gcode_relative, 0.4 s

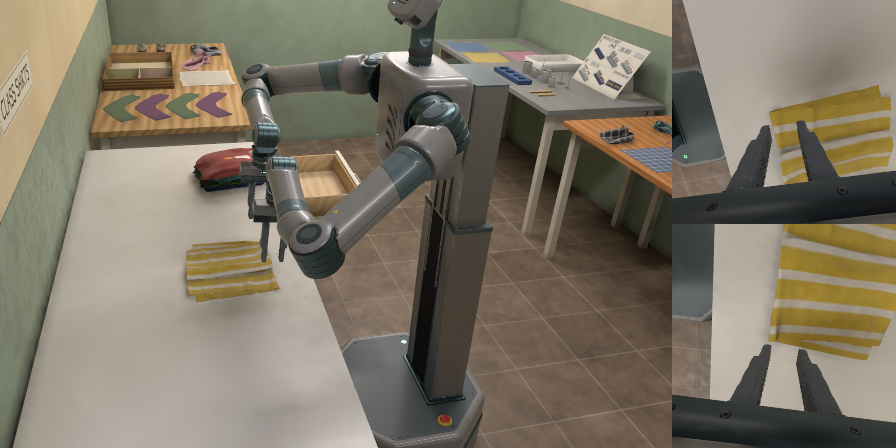R 468 -160 887, 10 0 -99, 99 0 10, 36. L 463 90 887, 10 0 -99, 99 0 10, 37. Base. Camera 679 1534 1805, -23 -84 -49, -97 24 4

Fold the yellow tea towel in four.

T1 G91 G1 X-1.9 Y5.0 Z-30.7
T2 G91 G1 X-1.7 Y-5.4 Z-31.5
